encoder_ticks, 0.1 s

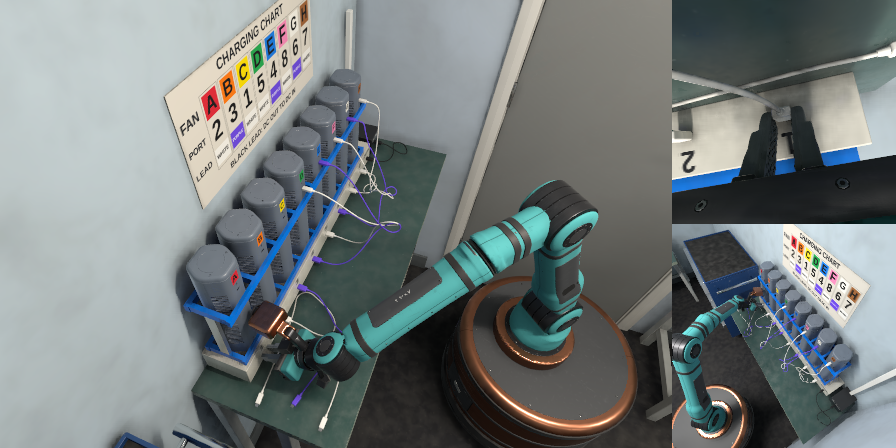R joints -54 20 99 -68 39 94, 681 634 820, 80 12 -59, -15 99 0, 15. Camera 308 947 1833, 33 -57 -75, -87 -50 0
1433,2277,3175,1271,2488,3116,15

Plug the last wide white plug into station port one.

1433,2277,3176,1272,2488,3116,29
